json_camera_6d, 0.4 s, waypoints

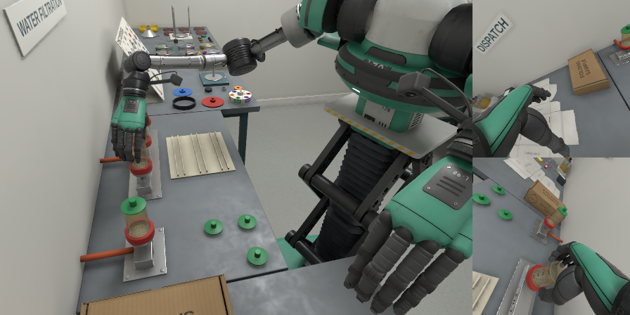R -257 -20 772, -12 81 58, 4 58 -81, 58, tips 15 11 124, 21 84 126, 4 85 125, -12 85 122, -27 87 109. L 180 120 348, -4 80 59, 82 -31 48, 96, tips 15 12 123, 21 -106 124, 4 -106 125, -13 -107 122, -28 -104 102. Camera 585, 3 -80 -60
{"right": {"position": [-0.257, -0.020, 0.772], "rotation": [0.992, 0.075, 0.102, 0.040, 0.584, -0.811], "gripper": 0.058, "thumb": [0.015, 0.011, 0.124], "index": [0.021, 0.084, 0.126], "middle": [0.004, 0.085, 0.125], "ring": [-0.012, 0.085, 0.122], "little": [-0.027, 0.087, 0.109]}, "left": {"position": [0.180, 0.120, 0.348], "rotation": [-0.572, -0.505, 0.647, 0.819, -0.313, 0.480], "gripper": 0.096, "thumb": [0.015, 0.012, 0.123], "index": [0.021, -0.106, 0.124], "middle": [0.004, -0.106, 0.125], "ring": [-0.013, -0.107, 0.122], "little": [-0.028, -0.104, 0.102]}}

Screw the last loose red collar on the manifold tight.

{"right": {"position": [-0.256, -0.025, 0.768], "rotation": [0.992, 0.073, 0.102, 0.040, 0.584, -0.811], "gripper": 0.056, "thumb": [0.015, 0.013, 0.124], "index": [0.021, 0.082, 0.126], "middle": [0.004, 0.082, 0.125], "ring": [-0.012, 0.082, 0.122], "little": [-0.027, 0.085, 0.109]}, "left": {"position": [0.180, 0.120, 0.348], "rotation": [-0.572, -0.505, 0.647, 0.819, -0.313, 0.480], "gripper": 0.096, "thumb": [0.015, 0.012, 0.123], "index": [0.021, -0.106, 0.124], "middle": [0.004, -0.106, 0.125], "ring": [-0.013, -0.107, 0.122], "little": [-0.028, -0.104, 0.102]}}
